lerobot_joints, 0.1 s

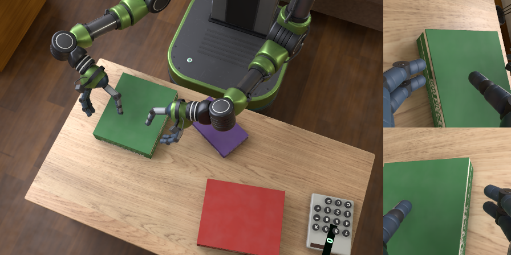R joints 27 7 96 70 -105 61, 556 -262 510, 51 40 -76, 22 -92 -33, 92, tips 0 -55 145, 12 54 146, -12 54 146. L joints -16 6 93 72 -70 74, 558 -77 509, 41 -56 -72, -28 -83 49, 54, tips 0 36 145, 12 -35 146, -12 -35 146. Torso joints 245. Camera 952 213 1760, -33 -14 -93, -37 93 -1
{"right_j1.pos": 27.3, "right_j2.pos": 6.7, "right_j3.pos": 96.2, "right_j4.pos": 70.5, "right_j5.pos": -105.4, "right_j6.pos": 60.7, "right_grip.pos": 73, "right_thumb_x.pos": 0.0, "right_thumb_y.pos": -55.0, "right_thumb_z.pos": 145.5, "right_index_x.pos": 11.5, "right_index_y.pos": 54.1, "right_index_z.pos": 146.4, "right_middle_x.pos": -11.5, "right_middle_y.pos": 54.1, "right_middle_z.pos": 146.4, "left_j1.pos": -15.7, "left_j2.pos": 5.8, "left_j3.pos": 93.5, "left_j4.pos": 71.7, "left_j5.pos": -69.7, "left_j6.pos": 74.5, "left_grip.pos": 43, "left_thumb_x.pos": 0.0, "left_thumb_y.pos": 36.5, "left_thumb_z.pos": 145.3, "left_index_x.pos": 11.5, "left_index_y.pos": -35.0, "left_index_z.pos": 146.5, "left_middle_x.pos": -11.5, "left_middle_y.pos": -35.0, "left_middle_z.pos": 146.5, "t1.pos": 244.8}

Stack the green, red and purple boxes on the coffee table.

{"right_j1.pos": 27.0, "right_j2.pos": 2.4, "right_j3.pos": 97.3, "right_j4.pos": 69.7, "right_j5.pos": -104.1, "right_j6.pos": 57.8, "right_grip.pos": 73, "right_thumb_x.pos": 0.0, "right_thumb_y.pos": -54.6, "right_thumb_z.pos": 145.1, "right_index_x.pos": 11.5, "right_index_y.pos": 53.7, "right_index_z.pos": 146.1, "right_middle_x.pos": -11.5, "right_middle_y.pos": 53.7, "right_middle_z.pos": 146.1, "left_j1.pos": -17.9, "left_j2.pos": 2.8, "left_j3.pos": 92.9, "left_j4.pos": 72.6, "left_j5.pos": -66.5, "left_j6.pos": 71.3, "left_grip.pos": 43, "left_thumb_x.pos": 0.0, "left_thumb_y.pos": 36.8, "left_thumb_z.pos": 145.3, "left_index_x.pos": 11.5, "left_index_y.pos": -36.0, "left_index_z.pos": 146.6, "left_middle_x.pos": -11.5, "left_middle_y.pos": -36.0, "left_middle_z.pos": 146.6, "t1.pos": 244.9}
